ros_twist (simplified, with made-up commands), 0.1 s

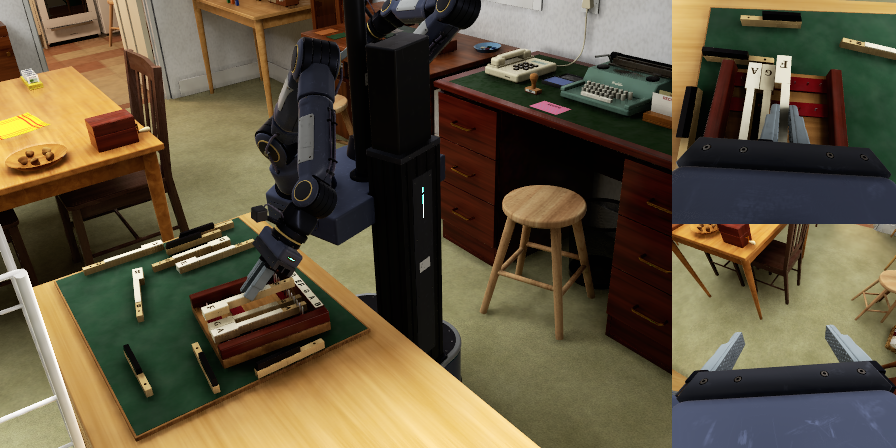R 296 -308 247, 80 14 -59, 23 -97 9, 110. L -266 614 82, 25 66 -70, 93 -36 0, 11. Base. Camera -1220 1289 844, 63 -61 -48, -73 -68 -9

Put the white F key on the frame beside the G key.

right_twist: {linear: {x: 0.000, y: 0.000, z: 0.000}, angular: {x: 0.00, y: 0.00, z: 0.00}}
right_gripper: {position: 0.110}
left_twist: {linear: {x: -0.004, y: 0.003, z: -0.048}, angular: {x: 0.00, y: 0.00, z: 0.00}}
left_gripper: {position: 0.000}
cmd_vel: {linear: {x: 0.000, y: 0.000}, angular: {z: 0.00}}
